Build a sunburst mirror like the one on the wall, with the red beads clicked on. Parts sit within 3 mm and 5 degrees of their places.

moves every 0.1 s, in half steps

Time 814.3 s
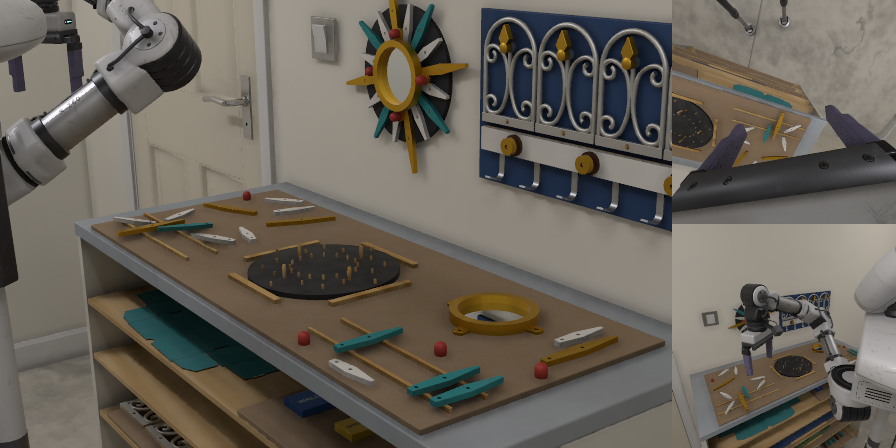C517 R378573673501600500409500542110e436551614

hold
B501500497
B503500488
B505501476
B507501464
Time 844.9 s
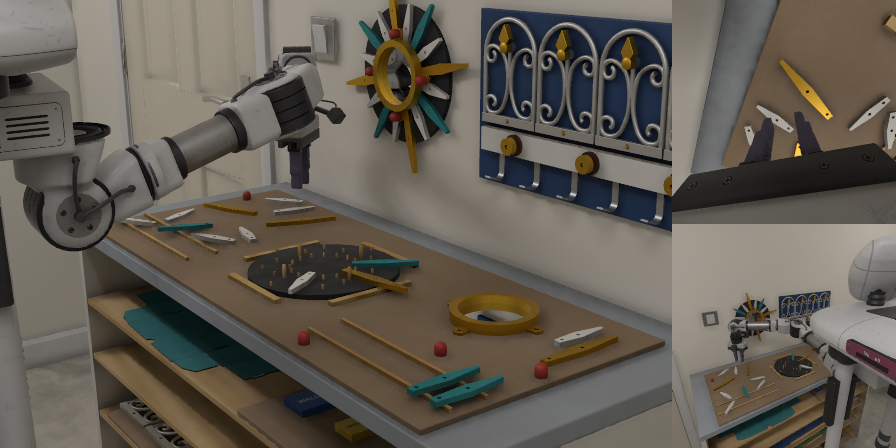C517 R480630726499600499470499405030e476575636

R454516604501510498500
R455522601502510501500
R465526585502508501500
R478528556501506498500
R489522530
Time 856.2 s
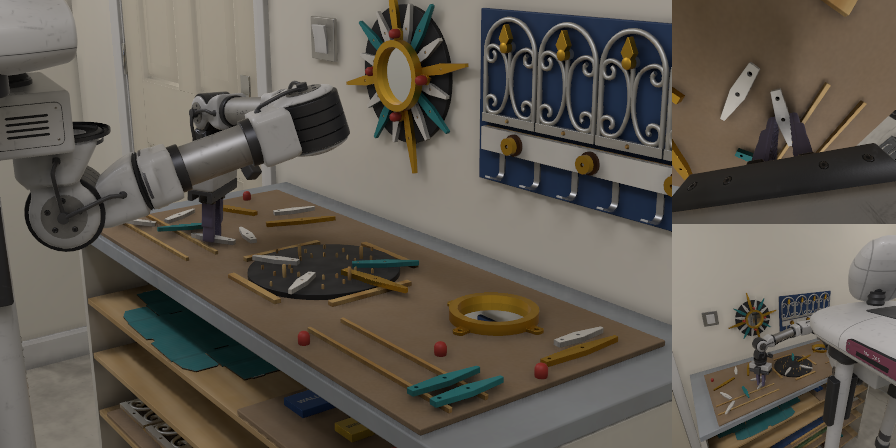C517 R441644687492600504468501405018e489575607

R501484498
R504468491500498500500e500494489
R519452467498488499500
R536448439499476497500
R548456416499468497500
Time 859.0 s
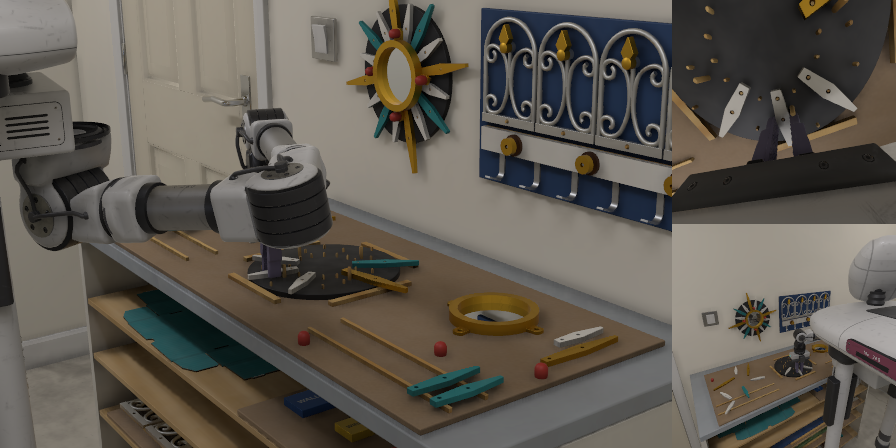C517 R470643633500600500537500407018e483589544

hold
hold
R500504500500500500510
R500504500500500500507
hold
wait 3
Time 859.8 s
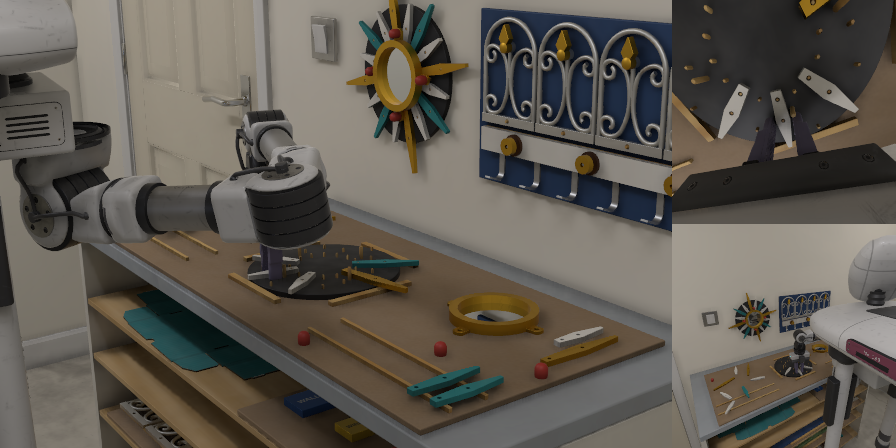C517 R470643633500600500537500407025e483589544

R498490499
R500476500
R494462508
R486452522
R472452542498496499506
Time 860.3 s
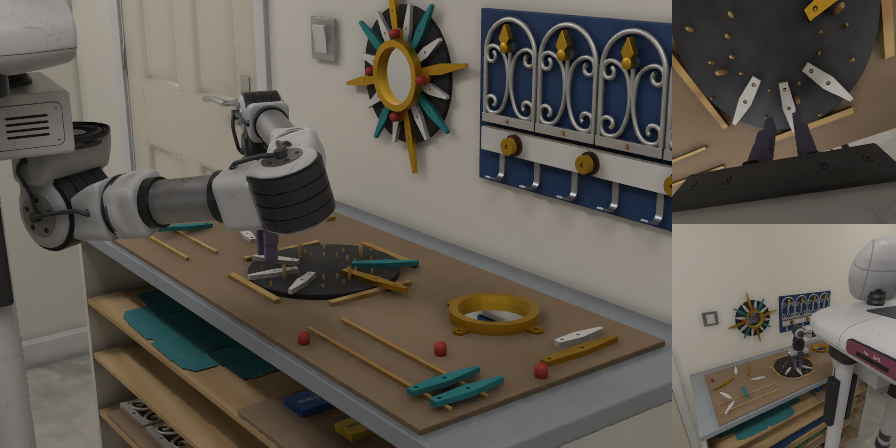C517 R468635636500600500538500407025e484585546

R456460566498494499500
R445472580500494500500e532472606
R441480588502494501500
R441486588500492500500
R441490590500492500500
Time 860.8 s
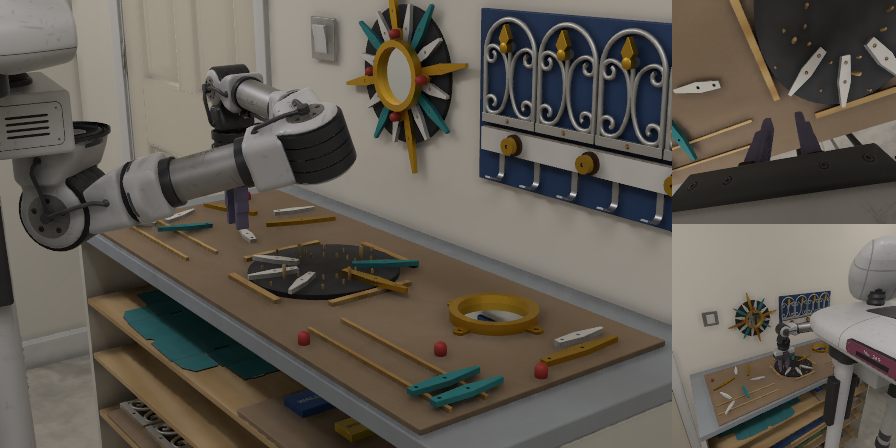C517 R454628658501600499544499410031e491577573

R439494589502494501500
R439498589501494503500
R441500590500492500500e490494616
R441502590500492500500
R441506590502492501500
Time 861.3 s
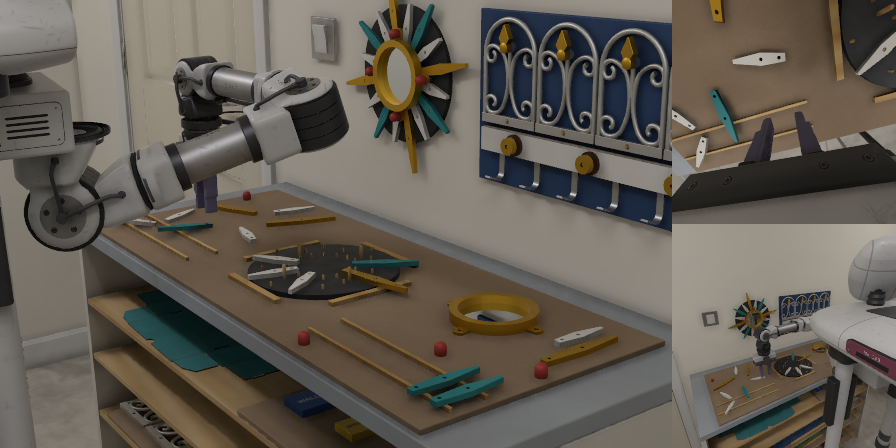C517 R438628682500600499549499413031e489573604

R441510588502494501500
R442516586502494501500
R444524582500494500500
R455528567500494500500
R472528544
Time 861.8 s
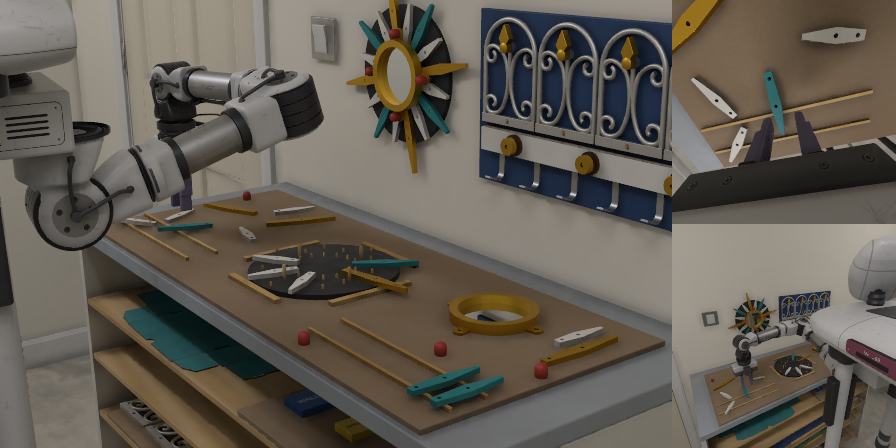C517 R425634702500600499554499416031e480574630

R487520520
hold
hold
R502500501
hold
hold
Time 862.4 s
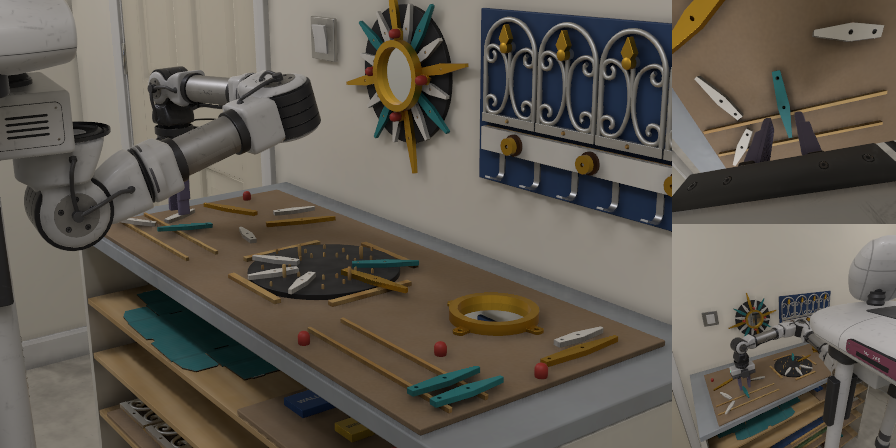C517 R424636704500600500554500416031e479575633

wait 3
R502508501498500504500
R505516502497502507500
R510526502495504511500
R510532502493504512500
R508530501494502508500
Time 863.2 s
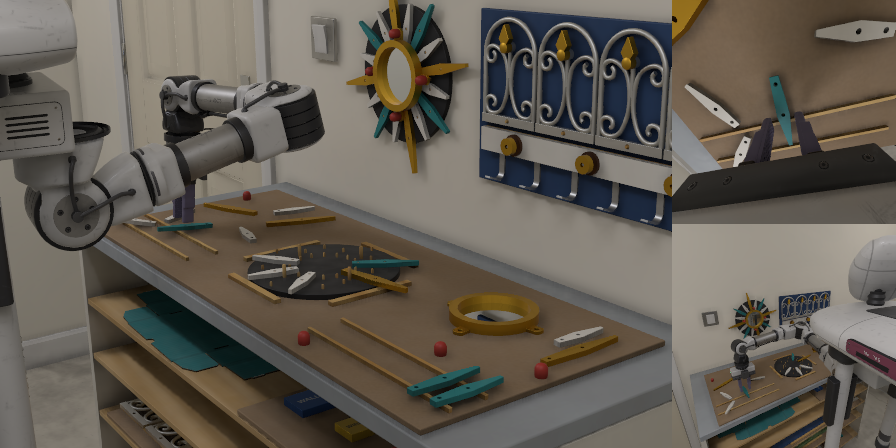C517 R426640704493600496552501415031e480580632

R502524501
R500514500
hold
hold
R500500500500500500469
hold
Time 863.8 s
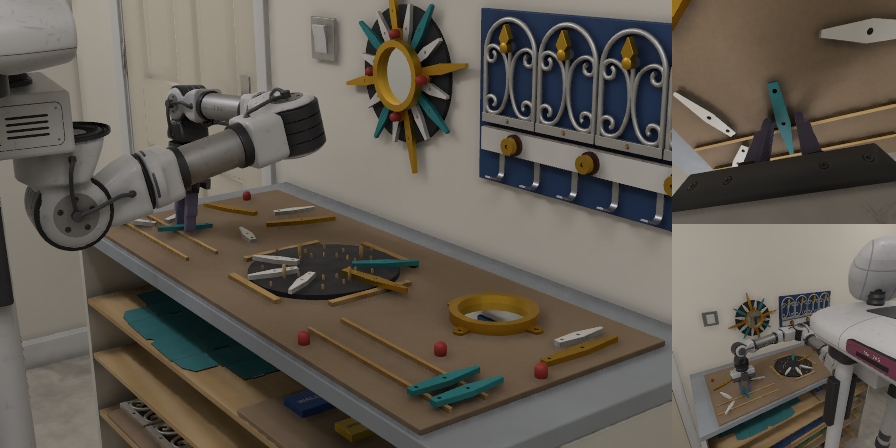C517 R426644704492600495552500415031e481582632

hold
hold
hold
hold
R500498500
R501484498
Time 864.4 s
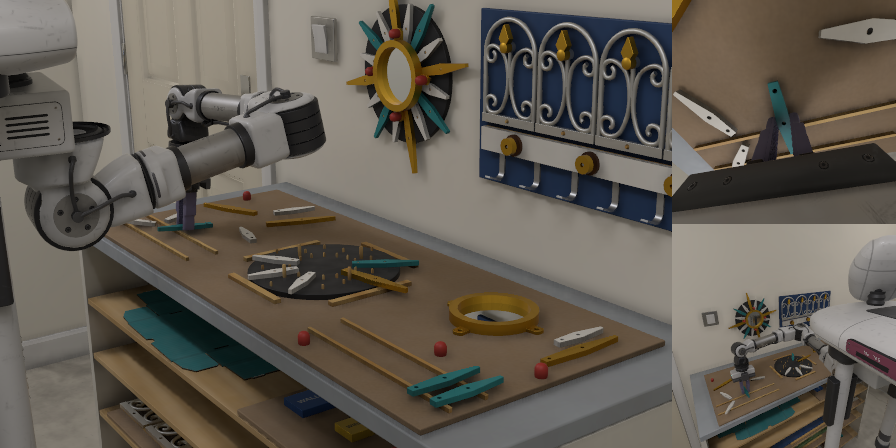C517 R426643704491600495552500415018e481582632

R506470492500498500500e505492489
R525458467501490498500e519490462
R545454443501482498500e528482438
R560458424501476498500e536484413
R565470413501472498500
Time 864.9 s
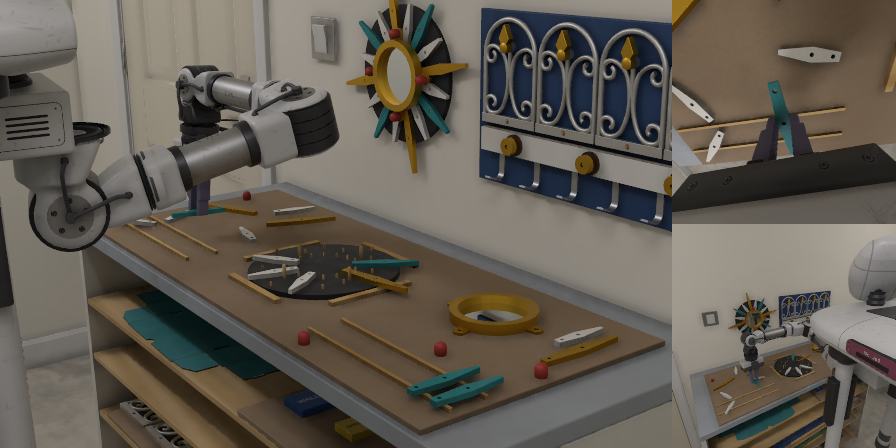C517 R436633691494600496563501423018e486579620

R569480408501470498500
R569486408501468498500
R569488408501468498500
R569492408501468498500
R569496408501468498500
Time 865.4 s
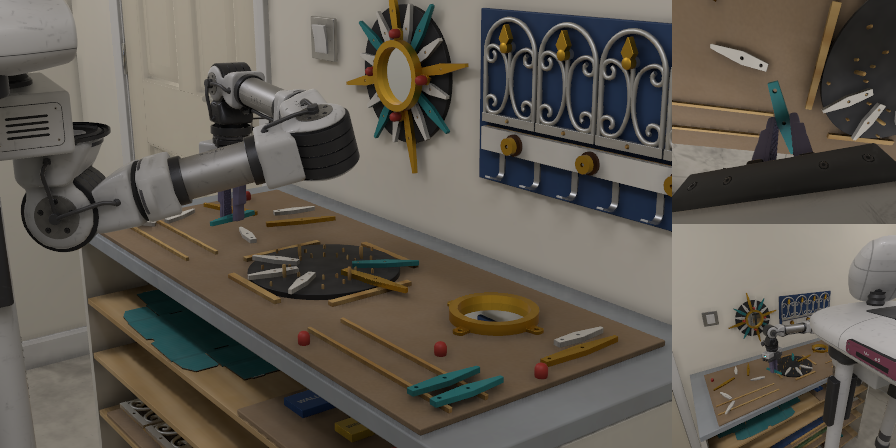C517 R454630667497600496583500444018e492580591

R569498408501468498500e504530383
R571498409503470499500e490514380
R571500409503470499500e477496374
R569502408503468497500
R568506410503468497500e461506384
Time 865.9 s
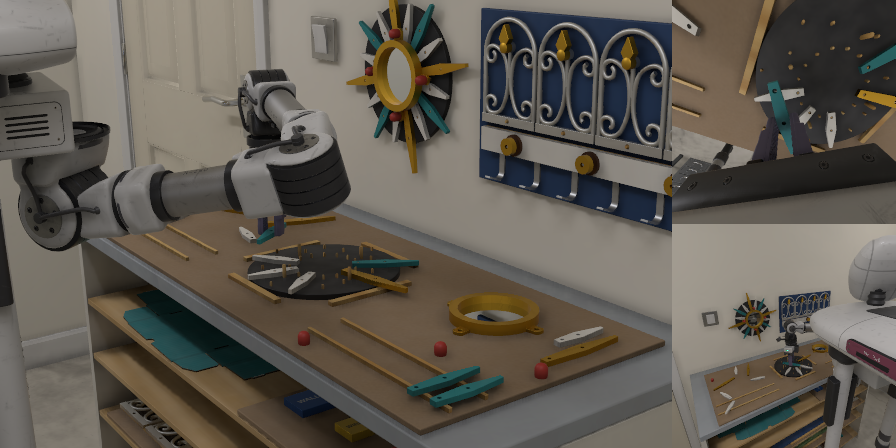C517 R472630642499600498595500470018e489584559

R568510410503468499500e454502392
R568512410501468498500e451510398
R568516412501470498500
R562522418503472499500
R546524440503480499500
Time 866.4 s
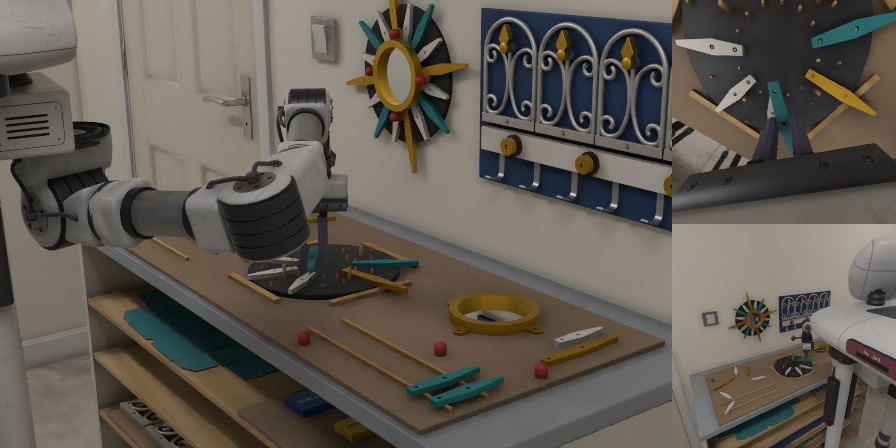C517 R489634620500600500600500496018e476589533

R527522464500490500500
R511514485498496499500
R504506495
hold
hold
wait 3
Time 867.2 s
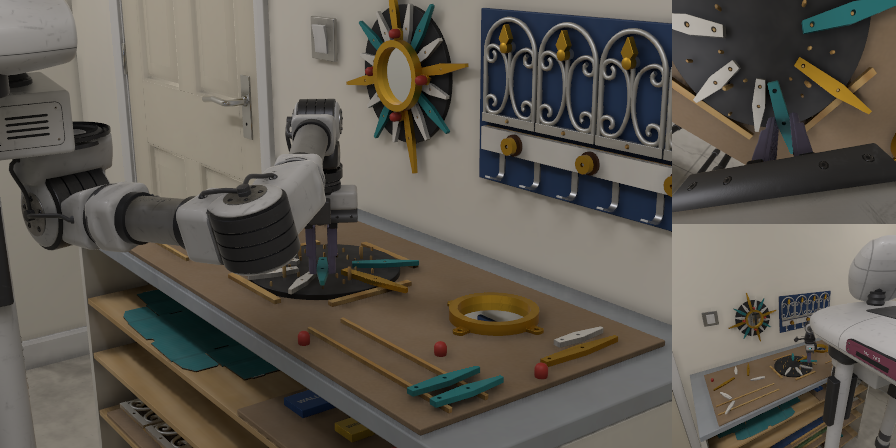C517 R491637616501600500600499499018e473592529

R500512500
R500522500
R500526500
R500522500
R500518500
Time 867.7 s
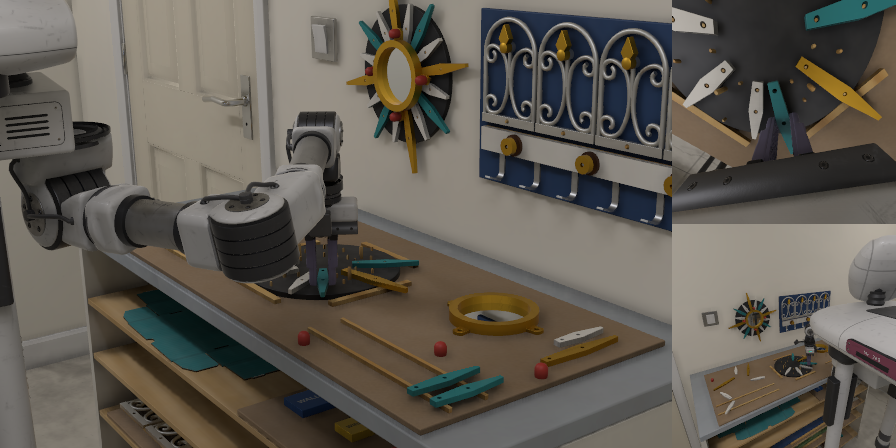C517 R491642616501600500600499499018e473594529

R500516500
hold
hold
R500502500500500500510
R500502500500500500508
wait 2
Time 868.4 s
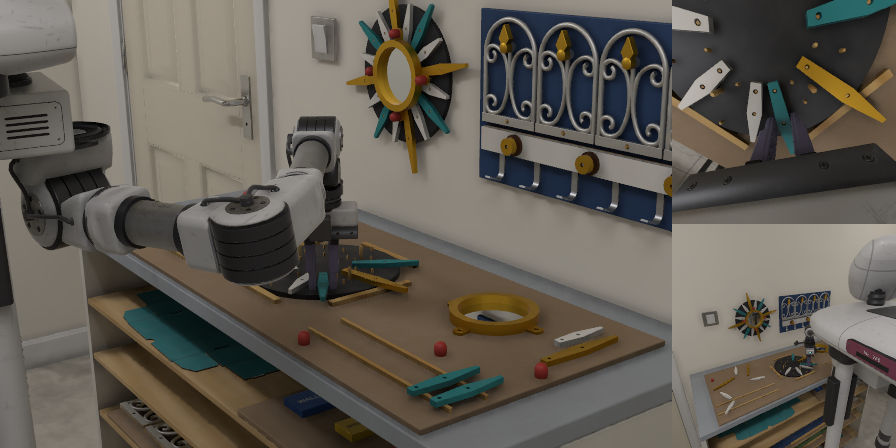C517 R491643616501600500600499499026e473595529

hold
hold
R500498500
R500484500
R502466496500502500500
R509454480500506500500
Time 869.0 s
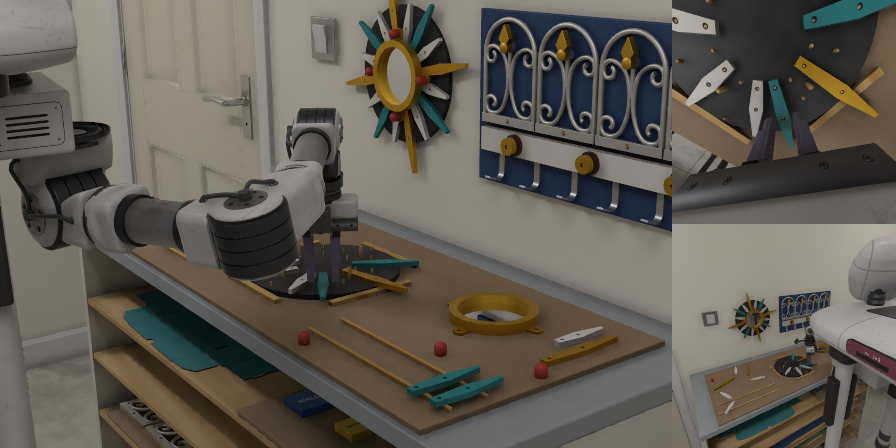C517 R491639616501600500600499498026e473593529

R519450456500514500504e465448469
R534456428500522500500e447450452
R543464408500530500500e438470446
R547476398500534500500
R548484397500536500500
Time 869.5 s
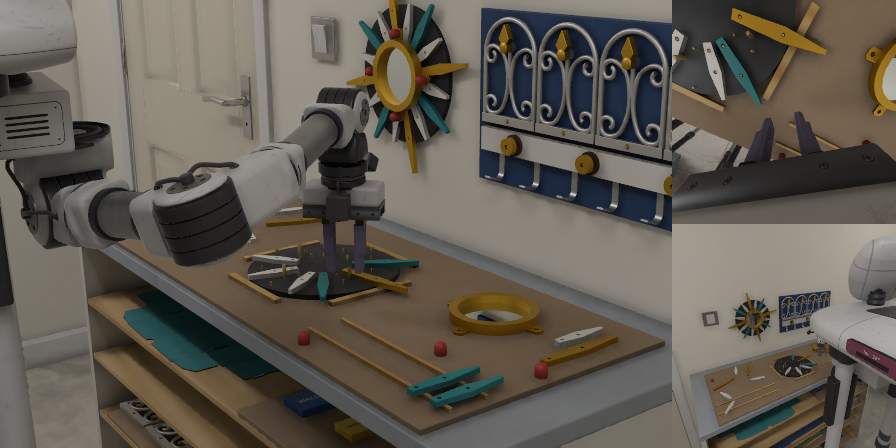C517 R501629594501600500597499474030e460585517

R548490397500536500500e441484461
R549492395499536502500e440466467
R549496395500536500500e450474475
R549498395498536499500
R549502395498534499500
